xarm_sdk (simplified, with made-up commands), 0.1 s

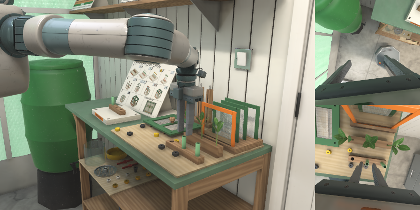R 378 -608 103, 0 0 -100, -43 -90 0, 36. L 397 418 339, 0 0 -100, 0 -100 0, 128. Base. Camera -484 -1012 456, 83 50 -26, 52 -86 0
right.set_servo_cartesian([377.7, -608.3, 103.0, -179.7, -0.1, -25.4])
right.set_gripper_position(239)
left.set_servo_cartesian([396.5, 418.2, 339.3, -180.0, 0.1, 0.0])
left.set_gripper_position(850)
base.move(0.0, 0.0, 0.0)

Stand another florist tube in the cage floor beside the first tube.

right.set_servo_cartesian([378.2, -607.8, 95.0, -179.8, -0.1, -25.4])
left.set_servo_cartesian([396.3, 418.3, 339.3, -180.0, 0.1, 0.0])
